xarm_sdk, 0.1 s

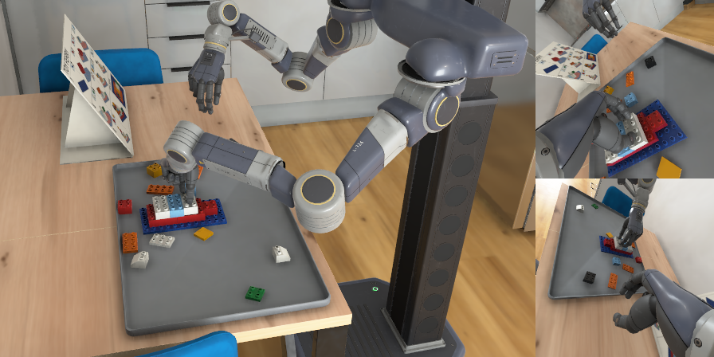R 418 -289 143, 0 0 -100, 57 82 0, 36, tips 15 21 124, 23 73 126, 6 72 126, -10 40 66, -21 39 60. L 526 -1 66, 0 -4 -100, -1 100 -4, 28, tips 16 -26 124, 23 -66 125, 6 -71 125, -10 -40 66, -21 -39 60. Base. Camera 664 1242 907, -21 -81 -54, -97 24 2
right.set_servo_cartesian([418.0, -289.1, 142.7, -180.0, 0.2, 145.3])
right.set_gripper_position(323)
right.move_thumb(15.2, 21.2, 124.5)
right.move_index(23.2, 72.9, 125.6)
right.move_middle(6.2, 72.4, 125.6)
right.move_ring(-9.6, 40.1, 65.8)
right.move_little(-21.3, 38.7, 59.7)
left.set_servo_cartesian([525.5, -1.4, 66.2, -177.9, 0.2, -179.6])
left.set_gripper_position(244)
left.move_thumb(15.8, -26.0, 124.0)
left.move_index(23.3, -66.4, 124.7)
left.move_middle(5.9, -70.7, 124.9)
left.move_ring(-9.8, -40.2, 66.1)
left.move_little(-21.4, -39.0, 59.5)
base.move(0.0, 0.0, 0.0)

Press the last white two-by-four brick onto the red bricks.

right.set_servo_cartesian([419.7, -289.3, 142.1, -179.9, 0.1, 145.3])
right.set_gripper_position(322)
right.move_thumb(15.1, 21.4, 124.5)
right.move_index(23.5, 73.2, 125.9)
right.move_middle(6.1, 72.3, 125.6)
right.move_ring(-9.6, 40.1, 65.4)
right.move_little(-21.2, 38.6, 59.5)
left.set_servo_cartesian([524.9, 3.7, 41.1, -179.9, 0.1, -179.7])
left.set_gripper_position(568)
left.move_thumb(11.8, -4.5, 125.0)
left.move_index(25.3, -90.4, 127.2)
left.move_middle(6.1, -78.3, 127.6)
left.move_ring(-9.9, -40.3, 66.6)
left.move_little(-21.1, -39.1, 59.9)
